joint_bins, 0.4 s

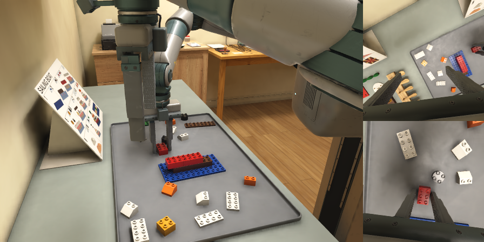R joints 109 8 -123 95 -72 59 146, 585 8 819, 0 0 -100, -94 -35 0, 43. L joints 119 53 -96 97 109 -105 46, 573 350 1091, 0 0 -100, 0 -100 0, 128. Torso joints 607. Camera 487 804 1295, 3 -91 -42, -100 -4 0

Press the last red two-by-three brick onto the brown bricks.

128 128 128 127 129 129 127 41 128 128 128 128 128 128 128 255 128
